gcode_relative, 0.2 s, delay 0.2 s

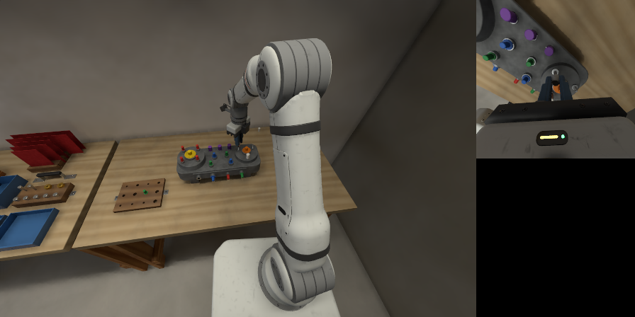R 577 113 173, -1 -1 -100, 77 -64 0, 14. Base. Head -3 49. Camera 1 146 725, 65 -3 -76, -5 -100 0

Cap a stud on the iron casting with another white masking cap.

G91 G1 X0.3 Y1.8 Z-8.3 A0.0 B0.0 C0.0 S13.1
